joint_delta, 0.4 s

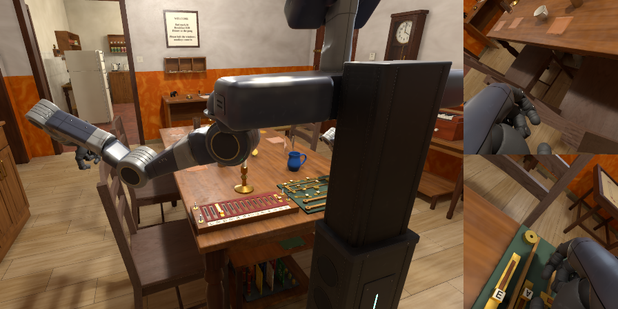R joints 56 51 -67 62 9 -88 91, 509 -521 800, 0 0 -100, -2 -100 0, 13, tips 17 27 106, 17 67 108, 6 43 74, -10 40 66, -22 39 59. L joints 51 72 11 42 28 -107 -73, 491 587 1013, 0 -1 -100, -88 47 0, 13, tips 17 -27 107, 17 -67 108, 6 -43 74, -10 -40 66, -21 -39 60. Torso joints 575. Base. Camera -449 394 1375, 88 -30 -36, -32 -95 -1

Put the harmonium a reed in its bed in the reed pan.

R490490499475493525506499t500502499i500498499m500500500r500500500l500500500 L500500500500500500500501t500500500i499500500m500500500l500500500
